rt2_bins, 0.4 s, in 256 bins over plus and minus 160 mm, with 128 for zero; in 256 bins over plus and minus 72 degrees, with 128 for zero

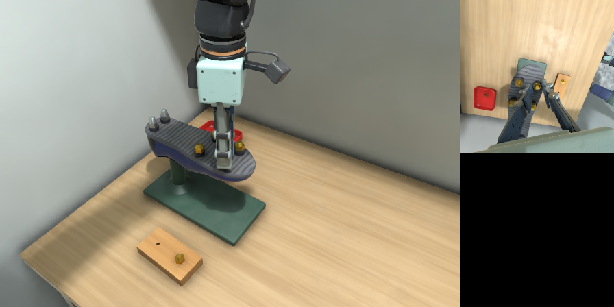R 613 160 207, -1 0 -100, -76 -66 1, 24. Base. Camera 322 -182 580, 51 57 -64, 74 -67 -1

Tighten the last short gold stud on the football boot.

0 133 129 151 128 128 155 211 128 128 128
